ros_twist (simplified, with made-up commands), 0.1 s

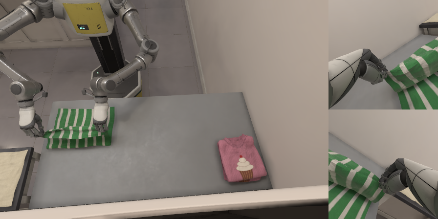R 837 -193 942, 26 5 -96, 96 1 27, 0, tips 18 48 131, 23 63 135, 6 61 135, -11 57 132. L 834 116 944, 27 -5 -96, -96 -1 -27, 0, tips 19 -52 131, 24 -63 137, 5 -57 135, -11 -53 132. Base. Camera 1191 397 1844, -44 6 -89, 7 100 3

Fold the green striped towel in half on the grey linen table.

right_twist: {linear: {x: -0.065, y: 0.007, z: -0.059}, angular: {x: 0.00, y: 0.00, z: 0.00}}
right_gripper: {position: 0.000}
right_thumb: {thumb_x: 0.000, thumb_y: 0.000, thumb_z: 0.000}
right_index: {index_x: 0.000, index_y: 0.000, index_z: 0.000}
right_middle: {middle_x: 0.000, middle_y: 0.000, middle_z: 0.000}
right_ring: {ring_x: 0.000, ring_y: 0.000, ring_z: 0.000}
left_twist: {linear: {x: -0.075, y: 0.003, z: -0.058}, angular: {x: 0.00, y: 0.00, z: 0.00}}
left_gripper: {position: 0.000}
left_thumb: {thumb_x: 0.000, thumb_y: 0.000, thumb_z: 0.000}
left_index: {index_x: 0.000, index_y: 0.000, index_z: 0.000}
left_middle: {middle_x: 0.000, middle_y: 0.000, middle_z: 0.000}
left_ring: {ring_x: 0.000, ring_y: 0.000, ring_z: 0.000}
cmd_vel: {linear: {x: 0.000, y: 0.000}, angular: {z: 0.00}}
